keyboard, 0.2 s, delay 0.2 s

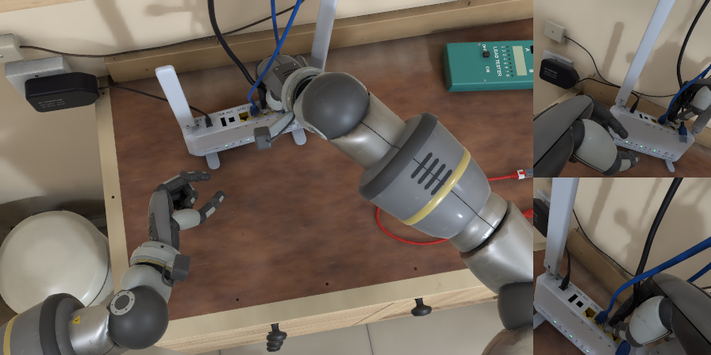R -1 808 355, -15 99 -3, -39 -3 92, 0, tips 8 33 103, 13 48 106, 5 38 52, -9 36 47, -18 35 43. L -76 822 237, 73 42 54, 59 0 -81, 10, tips 12 -24 105, 13 -55 106, 5 -36 62, -8 -34 55, -18 -32 50. Camera 916, 0 96 29, 100 0 0

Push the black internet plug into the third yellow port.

R> a1 q1 thumb -1 -1 0 index -1 2 1
